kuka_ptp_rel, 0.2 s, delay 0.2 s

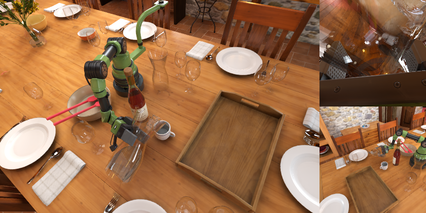R joints 60 70 97 -26 -99 -14, 337 -291 934, 100 -7 0, 4 56 -83, 84. Camera 608 -468 1519, -39 47 -79, 82 56 -8

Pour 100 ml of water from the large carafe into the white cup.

PTP_REL {A1 -1.35, A2 -2.99, A3 0.07, A4 -6.04, A5 -0.62, A6 2.37}
GRIP(73.9)
